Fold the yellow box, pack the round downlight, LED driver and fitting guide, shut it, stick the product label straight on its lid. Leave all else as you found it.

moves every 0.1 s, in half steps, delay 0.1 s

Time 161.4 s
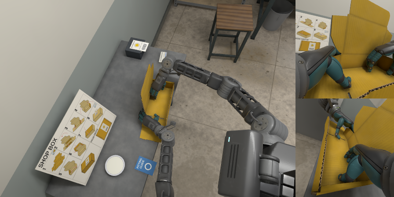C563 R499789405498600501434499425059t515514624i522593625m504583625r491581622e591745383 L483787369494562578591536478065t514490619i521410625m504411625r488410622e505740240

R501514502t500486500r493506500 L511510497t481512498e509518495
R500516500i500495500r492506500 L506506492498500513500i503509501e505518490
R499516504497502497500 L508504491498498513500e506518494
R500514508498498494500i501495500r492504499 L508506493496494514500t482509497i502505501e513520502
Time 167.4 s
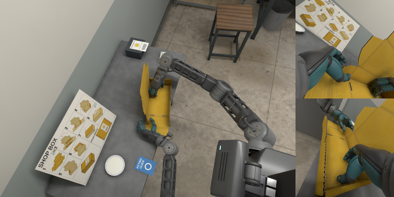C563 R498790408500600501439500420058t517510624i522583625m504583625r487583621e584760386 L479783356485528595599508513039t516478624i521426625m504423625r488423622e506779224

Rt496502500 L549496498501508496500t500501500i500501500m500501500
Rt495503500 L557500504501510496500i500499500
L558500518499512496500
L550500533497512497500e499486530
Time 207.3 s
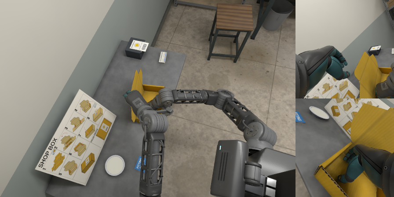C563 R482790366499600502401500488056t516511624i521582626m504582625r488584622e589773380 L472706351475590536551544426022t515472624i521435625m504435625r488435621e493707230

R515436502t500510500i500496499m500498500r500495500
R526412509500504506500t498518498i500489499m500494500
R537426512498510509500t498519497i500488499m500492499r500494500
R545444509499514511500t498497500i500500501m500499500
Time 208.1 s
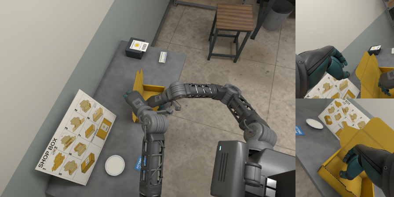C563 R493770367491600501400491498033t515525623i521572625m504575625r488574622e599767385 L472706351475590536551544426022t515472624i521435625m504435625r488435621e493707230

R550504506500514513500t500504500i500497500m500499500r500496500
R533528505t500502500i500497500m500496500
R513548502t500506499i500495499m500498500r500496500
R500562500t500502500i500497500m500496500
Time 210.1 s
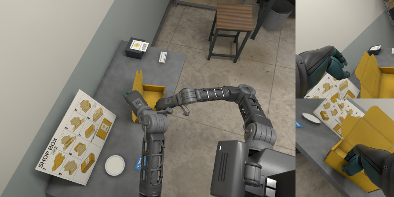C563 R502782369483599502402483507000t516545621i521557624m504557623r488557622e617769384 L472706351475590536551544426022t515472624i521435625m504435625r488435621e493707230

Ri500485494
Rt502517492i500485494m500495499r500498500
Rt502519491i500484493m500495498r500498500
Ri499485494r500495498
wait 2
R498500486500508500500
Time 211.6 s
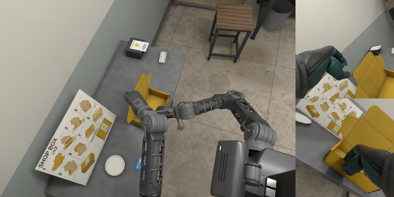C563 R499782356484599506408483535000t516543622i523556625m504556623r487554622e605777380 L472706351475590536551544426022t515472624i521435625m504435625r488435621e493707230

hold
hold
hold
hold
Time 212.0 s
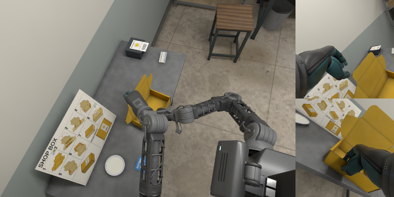C563 R498782354484599507409483539000t517543622i524556625m504556623r487554622e601779378 L472706351475590536551544426022t515472624i521435625m504435625r488435621e493707230

R498500501t500510496i498492497m500498499r500498499
Rt500501500i500499500m500499500r500500501
R498500501t500498500i500502500m500502500r500502500
Rt500500499i500501500m500501500r500501500
R498502501500498500500t500498500i500502500m500503500r500503499
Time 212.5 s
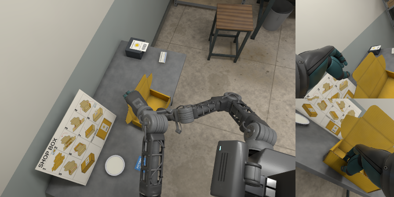C563 R498782355484599507409483539000t517541623i524557625m504556624r487555622e601779378 L472706351475590536551544426022t515472624i521435625m504435625r488435621e493707230

Rt500500499i500501500m500501500r500501500
R500500500t499490501i500507500m500506501r500510500
R500492500500498500500t498487502i499506500m500506501
R499456504500496500500t498489502i498505500m500506501
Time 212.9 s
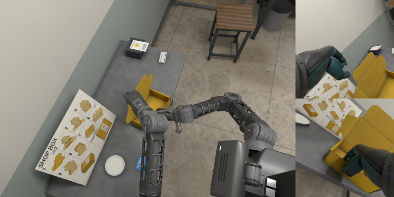C563 R498782355484599507409483538005t517539622i523560625m504559624r487558622e601779378 L472706351475590536551544426022t515472624i521435625m504435625r488435621e493707230

R498422515502492499500t499495501i498502500
R499426538502480499500
R499458559499468498500
R502484570499462496500
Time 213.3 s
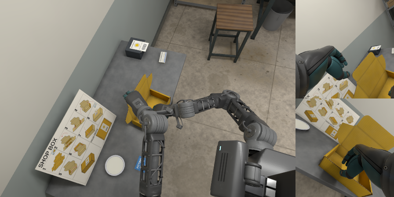C563 R497771358484599506407483531021t515528624i521565625m504565625r487566622e598774381 L472706351474590536551544426022t515472624i521435625m504435625r488435621e493707230

R502490570499460498500
R500494569500460500500
R497494568500460500500
R499498565501462498500
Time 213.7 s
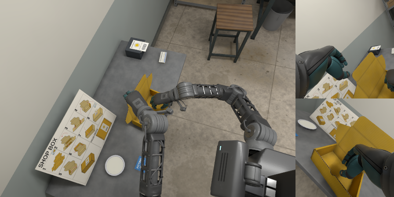C563 R497768371485599501401485505022t515528624i521565625m504565625r487566622e605769385 L472706351475590536551544426022t515472624i521435625m504435625r488435621e493707230

R500500561501462498500
R502506554501460498500
R502506549500460500500
R502508548500460500500
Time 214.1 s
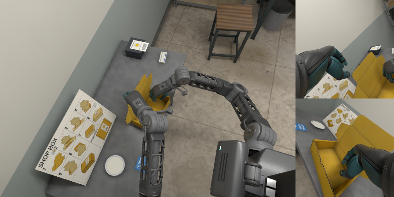C563 R497768383486599498403486478022t515528624i521565625m504565625r487566622e605766386 L472706351475590536551544426022t515472624i521435625m504435625r488435621e493707230

R503508543501464498500
R502506529501476498500
hold
R500502500500498500500
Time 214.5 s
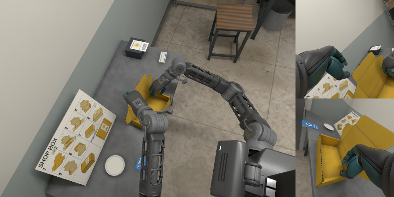C563 R498769391488599494411486456022t515528624i521565625m504565625r487566622e601764387 L472706351475590536551544426022t515472624i521435625m504435625r488435621e493707230

hold
hold
R500504500
R499510498
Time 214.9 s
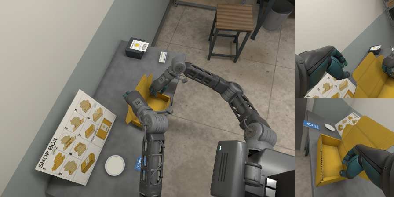C563 R498769391488599494412486455022t515528624i521565625m504565625r487566622e600765387 L472706351475590536551544426022t515472624i521435625m504435625r488435621e493707230

R499514498
R497514497
R498514499
R500516500
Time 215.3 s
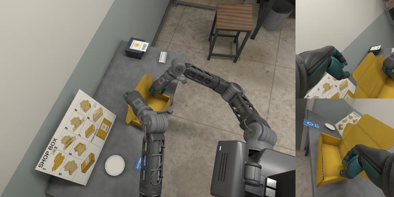C563 R498772391488599494412486455022t515528624i521565625m504565625r487566622e601765386 L472706351475590536551544426022t515472624i521435625m504435625r488435621e493707230

R501518502
R502522501
R500522500t499497501
R500518500
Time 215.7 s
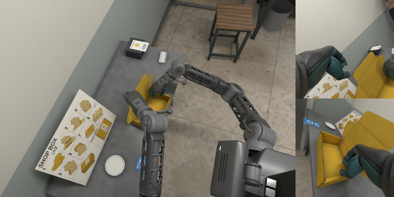C563 R498775391488599494412486455020t516530624i521565625m504565625r487566622e602767386 L472706351475590536551544426022t515472624i521435625m504435625r488435621e493707230

R500510500
hold
hold
hold
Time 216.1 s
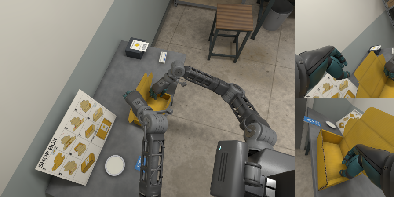C563 R498777391488599494412487455021t515529624i521565625m504565625r487566622e602767385 L472706351475590536551544426022t515472624i521435625m504435625r488435621e493707230

hold
R500490500
R499478498t499498500
R499468498t500499500
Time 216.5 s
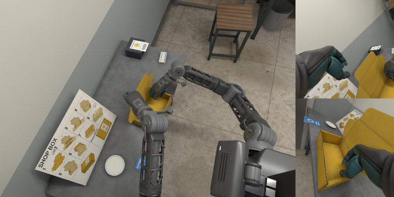C563 R498776391488599494412487455022t515528624i521565625m504565625r487566622e602767385 L472706351475590536551544426022t515472624i521435625m504435625r488435621e493707230

R499470498
R502482506500498500500t500501500
R506494513500496500500
R510500518500494500500
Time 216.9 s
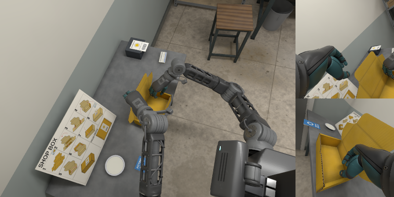C563 R498772391488599494412486455022t515528624i521565625m504565625r487566622e601765386 L472706351475590536551544426022t515472624i521435625m504435625r488435621e493707230

R510502518500494500500
R505500511
R501500504500498500500
R500500500
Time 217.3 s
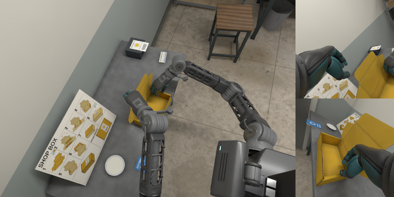C563 R499772394488599494413486452021t515529624i521565625m504565625r487566622e601765387 L472706351475590536551544426022t515472624i521435625m504435625r488435621e493707230

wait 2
R501502504
R504504505
Rt500499500
R501506502
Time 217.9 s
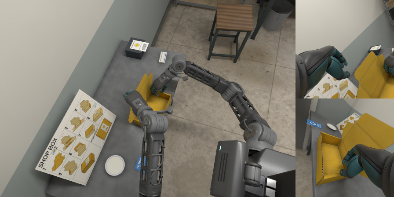C563 R500772395488599494414486452019t516530624i521565625m504565625r487566622e601765387 L472706351475590536551544426022t515472624i521435625m504435625r488435621e493707230

R501510502
R500516500t499496501
R500522500t498495501
R499528498
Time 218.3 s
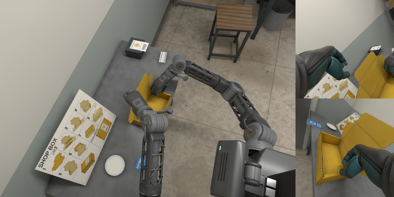C563 R500772395488599494414486452018t517532623i521565625m504565625r487566622e601765387 L472706351475590536551544426022t515472624i521435625m504435625r488435621e493707230

R499534498t496493502
R499538496t495491502
R499538496t494490502
R498536494t493488503
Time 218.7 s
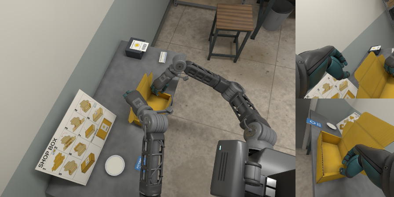C563 R500773396487599494413486452016t519534622i521565625m504565625r487566622e602765386 L472706351475590536551544426022t515472624i521435625m504435625r488435621e493707230

Rt492486503
Rt491485503
Rt490484503
Rt490483503
Rt489483503
R499528496t489482503
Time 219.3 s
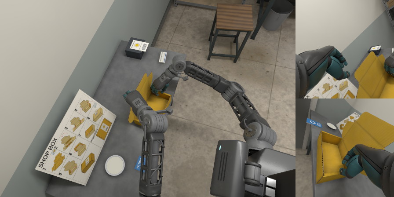C563 R500773395488599494413486452017t518533622i521565625m504565625r487566622e602765387 L472706351475590536551544426022t515472624i521435625m504435625r488435621e493707230

R499514496t488481503
R499500496t488481503
R499488498
R504480493t497490500i500503500m500503500r500502500
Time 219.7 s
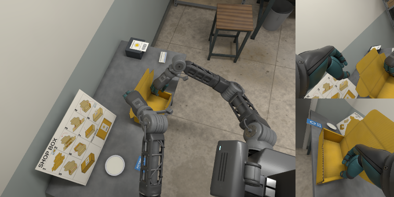C563 R500772395489599494413487452029t509521625i521565625m504565625r487566622e601765387 L472706351475590536551544426022t515472624i521435625m504435625r488435621e493707230

R512470484t505503500
R518472476t508508499i500504500m500504500r501504500
R519474473t508510499
R519476473t505505499i500504501m500504501r500504500
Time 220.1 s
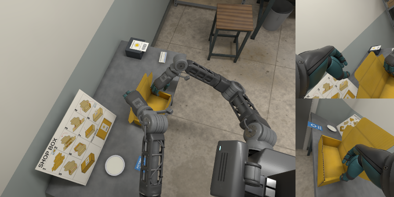C563 R502767392488599494414487452036t510517626i521568625m504568625r487568622e602764387 L472706351475590536551544426022t515472624i521435625m504435625r488435621e493707230

R519476473i500503500
R515482479m500502500
R509490487
hold
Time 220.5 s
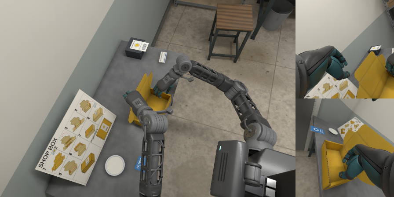C563 R505763387488599494414487452034t515522625i521571625m504572626r487572622e605763388 L472706351475590536551544426022t515472624i521435625m504435625r488435621e493707230

hold
hold
R500496500 L500496500e501490498
R500486500e500486500 L500486500e501480498
R498470501e500470500 L500470500e499466498
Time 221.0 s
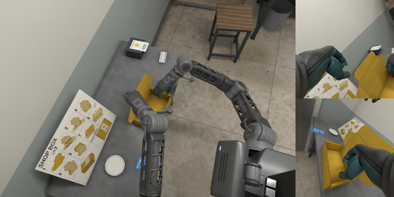C563 R506762386488599494414487452035t515522625i521572625m504572625r487572622e605762388 L472706351475590536551544426022t515472624i521435625m504435625r488435621e493707230

R499456502e500456500 L500456500e500456500
R499444502e498450501 L500444500e502450501
R500446500e498450501 L500446500e502450501
R499448498e498452501 L500448500e501452502
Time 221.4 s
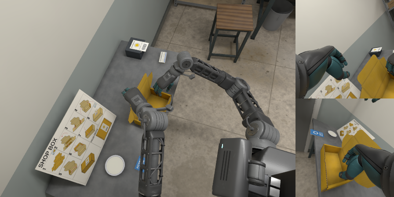C563 R505754387488599494414486452035t515522625i521572625m504572625r487572622e605755388 L472698351474590536551544426022t515472624i521435625m504435625r488435621e493699230

R502454499e500454500 L500452500e500452500
R500454500e500454500 L500454500e500454500
R500456500e502454499 L500456500e500456500
R500456500e500454500 L500456500e500456500
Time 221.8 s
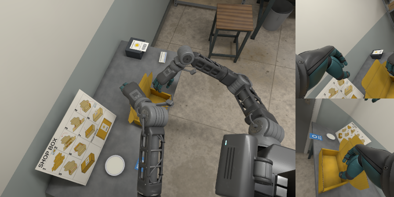C563 R505744387488599494414486452035t515522625i521572625m504572625r487572622e605745388 L472687351475590536551544426022t515472624i521435625m504435625r488435621e494689230

R500456500e502456499 L500456500e500456500
R500460500e502458499 L500460500e499456498
R500470500e505462496 L500472500e497464497
L500486500e497480497
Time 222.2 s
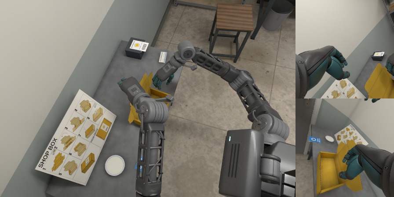C563 R505735386488599494414486452035t515522625i521572625m504572625r487572622e605736388 L472679351475590536551544426022t515472624i521435625m504435625r488435621e494680230

L500498500
hold
hold
hold
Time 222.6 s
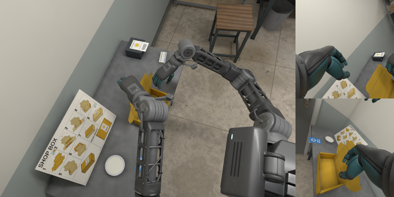C563 R506734386488599494414487451035t515522625i521572625m504572625r487572622e605734388 L472677351475590536551544426022t515472624i521435625m504435625r488435621e493678230

hold
Rt500498500i500503500m500501500
Rt500485501i500519499m500510500r500504500
Rt497465497i500534495m500526498r500515500
Rt498452488i500547486m500543492r500536495
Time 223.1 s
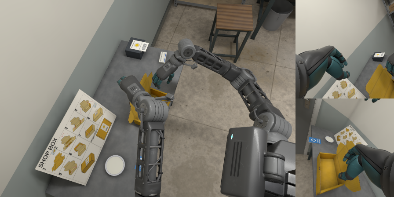C563 R505733386488599494414486452051t515514626i521583625m504577625r487574622e605734388 L472677351475590536551544426022t515472624i521435625m504435625r488435621e493678230

Rt501459483i500540483m500545485r500545488
Rt502474483m500530487r500541484
Rm500516491
Rm500507496r500512492
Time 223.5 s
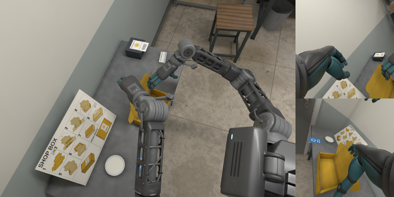C563 R505733386488599494414486452096t515466609i521628608m504626612r487624609e605734388 L472677351475590536551544426022t515472624i521435625m504435625r488435621e493678230

Rm500504497
R491508476500504500500t500501501i500499501m500498501r500499501
R473524433501514498500t500506505i499495503m500495503
R460540395500520494500t500503503i500499500m500499500r500496504
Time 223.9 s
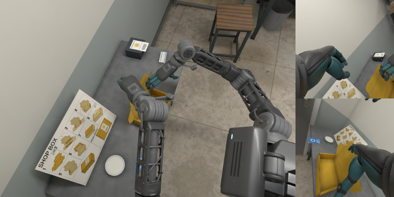C563 R504734384488599494413487453096t515465607i521629608m504629610r487630605e605734388 L472677351475590536551544426022t515472624i521435625m504435625r488435621e493678230

R456544382500522494500t500509506i500494503m500497500
R456542382501522496500t500500501i500498503m500497503r500496503
R456542384501522496500t500501502i500498503m500497504
R454542382501522496500t500500501i500499502m500498503r500495503
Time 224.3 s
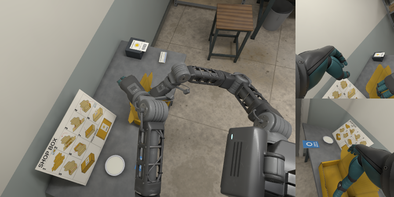C563 R496743361492600497406491467096t515471612i521624611m504625612r487625609e600739385 L472677351475590536551544426022t515472624i521435625m504435625r488435621e493678230

R453542380501522496500t500502502i500496503m500497503
R448540384501520496500t500502502i500495504m500496504r500497503
R441536388501518496500t500502502m500497503
R428532394501516496500i500498501m500498500
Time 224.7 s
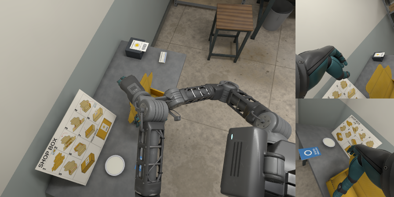C563 R486752338495600498402495482096t515472614i521620615m504621616r487621612e587746378 L472677351475590536551544426022t515472624i521435625m504435625r488435621e493678230

R417526400501514498500t500513505i500492503m500495501
R410522408501512498500t500501500i500498501m500498501
R404518412502508499500t500508504i500494503m500497502
R402520417500508500500t500494497i500505498m500503499
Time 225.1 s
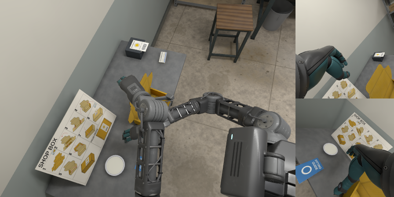C563 R470757318498600499400498491096t515479617i521615617m504618618r487621613e567749365 L472677351475590536551544426022t515472624i521435625m504435625r488435621e493678230

R402524417500508500500
R403536423499508498500
R405550428502508499500
R409570442502508499500t500500501i500499500m500499500r500499500
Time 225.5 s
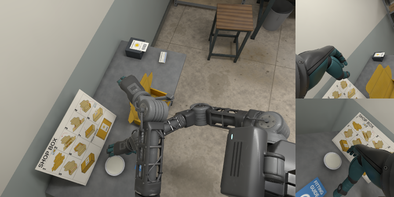C563 R451762302500600500400500497096t515474615i521619616m504620616r487621613e549747349 L472677351475590536551544426022t515472624i521435625m504435625r488435621e493678230

R415584453500510500500t500500501m500499501
R436576469
R466542485
hold
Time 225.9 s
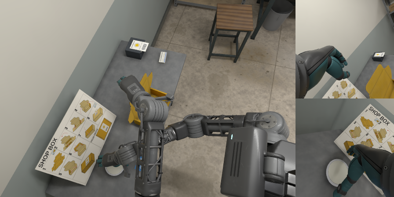C563 R436776293501600500400501502096t515474616i521618616m504619617r487620613e540744333 L472677351475590536551544426022t515472624i521435625m504435625r488435621e493678230

Ri500501500
hold
R500508500
R500544500
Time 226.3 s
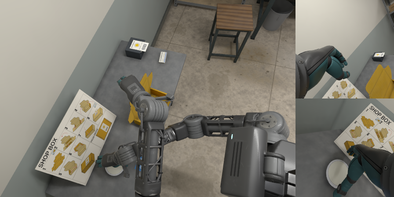C563 R435777293500600500400500502096t515474616i521619616m504619617r487620613e540744332 L472677351475590536551544426022t515472624i521435625m504435625r488435621e493678230

R500582500
R499584498
R499554498500500500500
R498522501
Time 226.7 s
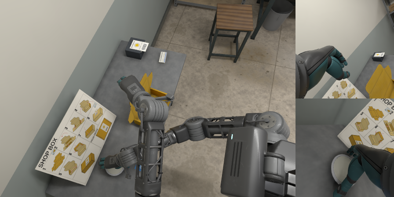C563 R435790293500600500400500502096t515474616i521619616m504619617r487620613e542747330 L472677351475590536551544426022t515472624i521435625m504435625r488435621e493678230

R499508502
R500502500
Rt500502501i500497502m500497502r500497502
Rt500504501i500499501m500499500
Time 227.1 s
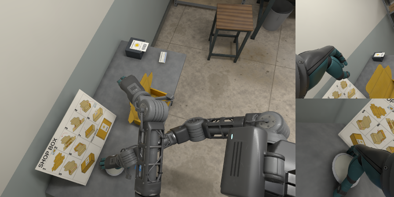C563 R435792293500600500400500502096t515474616i521619616m504619617r487620613e542748330 L472677351475590536551544426022t515472624i521435625m504435625r488435621e493678230

Rt500508503i500496502m500498501
Rt500502501i500499500
Rt500503501i500497501m500498501
Rt500508503i500495502m500496501
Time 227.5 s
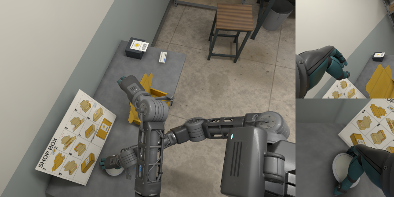C563 R435792293500600500400500502096t515480618i521616617m504617619r487617615e542748329 L472677351475590536551544426022t515472624i521435625m504435625r488435621e493678230

Rt500499500i500498502m500497502r500498502
Rt500498500i500503499m500501500
Rt500499500i500502499m500501500r500498502
Rt500509503i500496501m500498501
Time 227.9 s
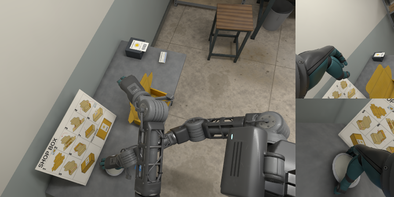C563 R435792293500600500400500502096t515481619i521615618m504615620r487615617e542748329 L472677351475590536551544426022t515472624i521435625m504435625r488435621e493678230

Rt500515504i500492503m500495502
Rt500499500i500502499m500501500
Rt500504501i500502499m500501499
Rt500509503i500499501m500499500r500497502
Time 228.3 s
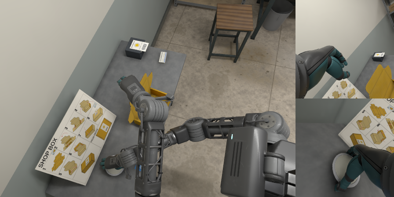C563 R435792293500600500400500502096t515486621i521612619m504613621r487615617e542748329 L472677351475590536551544426022t515472624i521435625m504435625r488435621e493678230

Rt500509503i500497502
Rt500512503i500495502m500497501
hold
Rt501513503i500496501m500498501r500498501
